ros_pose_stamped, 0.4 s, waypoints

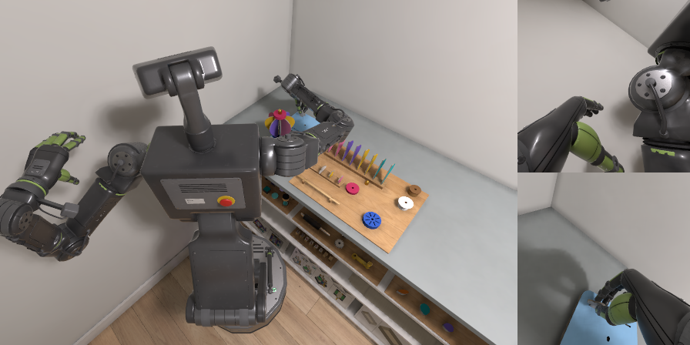R 587 -336 51, -5 -1 -100, 67 -75 -2, 0, tips 15 38 125, 24 53 125, 6 55 125, -10 41 63, -22 39 56. L 10 343 373, 69 14 -71, -73 17 -66, 96, tips 15 12 123, 21 -106 124, 4 -106 125, -13 -107 122, -28 -104 102. Base. Camera -441 -162 879, 61 3 -79, 0 -100 -4
right_pose: {position: {x: 0.5866, y: -0.3363, z: 0.0511}, orientation: {x: -0.934, y: -0.356, z: 0.025, w: 0.002}}
right_gripper: {position: 0.0004}
right_thumb: {thumb_x: 0.0152, thumb_y: 0.0384, thumb_z: 0.1247}
right_index: {index_x: 0.0241, index_y: 0.0528, index_z: 0.1255}
right_middle: {middle_x: 0.0063, middle_y: 0.0547, middle_z: 0.1249}
right_ring: {ring_x: -0.0097, ring_y: 0.0409, ring_z: 0.0627}
right_little: {little_x: -0.0216, little_y: 0.0392, little_z: 0.0565}
left_pose: {position: {x: 0.0098, y: 0.3434, z: 0.3734}, orientation: {x: -0.615, y: 0.692, z: -0.188, w: 0.328}}
left_gripper: {position: 0.0960}
left_thumb: {thumb_x: 0.0150, thumb_y: 0.0120, thumb_z: 0.1231}
left_index: {index_x: 0.0211, index_y: -0.1057, index_z: 0.1242}
left_middle: {middle_x: 0.0040, middle_y: -0.1062, middle_z: 0.1253}
left_ring: {ring_x: -0.0125, ring_y: -0.1069, ring_z: 0.1215}
left_little: {little_x: -0.0281, little_y: -0.1044, little_z: 0.1022}
base: {forward: 0.0000, left: 0.0000, turn_left: 0.000}

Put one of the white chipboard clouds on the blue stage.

right_pose: {position: {x: 0.5867, y: -0.3367, z: 0.0481}, orientation: {x: -0.934, y: -0.356, z: 0.025, w: 0.002}}
right_gripper: {position: 0.0000}
right_thumb: {thumb_x: 0.0154, thumb_y: 0.0413, thumb_z: 0.1231}
right_index: {index_x: 0.0234, index_y: 0.0504, index_z: 0.1247}
right_middle: {middle_x: 0.0062, middle_y: 0.0529, middle_z: 0.1240}
right_ring: {ring_x: -0.0098, ring_y: 0.0402, ring_z: 0.0626}
right_little: {little_x: -0.0214, little_y: 0.0392, little_z: 0.0564}
left_pose: {position: {x: 0.0099, y: 0.3433, z: 0.3734}, orientation: {x: -0.615, y: 0.692, z: -0.188, w: 0.328}}
base: {forward: -0.0001, left: -0.0001, turn_left: 0.000}
